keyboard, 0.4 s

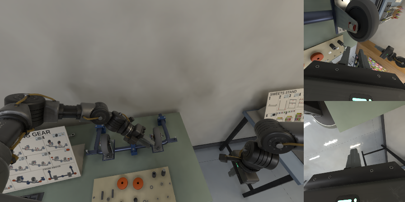R 343 649 180, 0 100 0, -2 0 100, 0. L -11 646 315, 75 62 -23, 63 -77 0, 26. Base. Camera 816, 0 73 69, 100 0 0

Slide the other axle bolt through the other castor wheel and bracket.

L> d37 f8 s48 k29 q24 j12
